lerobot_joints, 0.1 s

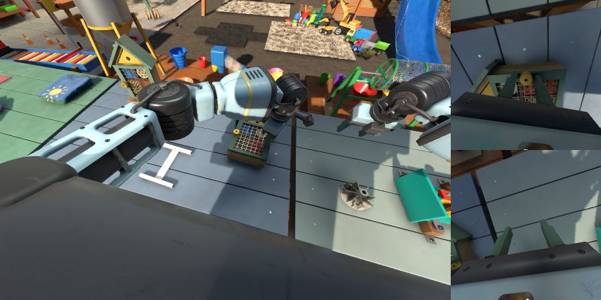R joints 103 47 -75 88 -114 79 43, 635 -312 138, 35 -3 -94, -6 -100 1, 59. L joints 108 -5 -90 55 -98 85 -52, 571 -53 77, 0 0 -100, -93 36 0, 35. Torso joints 399. Base. Head 15 56. Camera 185 19 531, 54 15 -83, 26 -97 0
{"right_j1.pos": 103.2, "right_j2.pos": 47.4, "right_j3.pos": -75.4, "right_j4.pos": 88.1, "right_j5.pos": -113.8, "right_j6.pos": 79.1, "right_j7.pos": 43.3, "right_grip.pos": 54, "left_j1.pos": 107.8, "left_j2.pos": -4.6, "left_j3.pos": -90.0, "left_j4.pos": 54.6, "left_j5.pos": -98.3, "left_j6.pos": 84.9, "left_j7.pos": -51.7, "left_grip.pos": 32, "t1.pos": 399.4, "forward.pos": 0.0, "left.pos": 0.0, "turn_left.pos": 0.0, "pan.pos": 15.2, "tilt.pos": 56.0}

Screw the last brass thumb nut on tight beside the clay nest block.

{"right_j1.pos": 103.2, "right_j2.pos": 47.4, "right_j3.pos": -75.4, "right_j4.pos": 88.2, "right_j5.pos": -113.8, "right_j6.pos": 79.1, "right_j7.pos": 43.4, "right_grip.pos": 54, "left_j1.pos": 108.8, "left_j2.pos": -4.0, "left_j3.pos": -89.5, "left_j4.pos": 55.8, "left_j5.pos": -97.7, "left_j6.pos": 86.0, "left_j7.pos": -51.1, "left_grip.pos": 32, "t1.pos": 399.4, "forward.pos": -0.1, "left.pos": 0.2, "turn_left.pos": 0.0, "pan.pos": 15.2, "tilt.pos": 56.0}
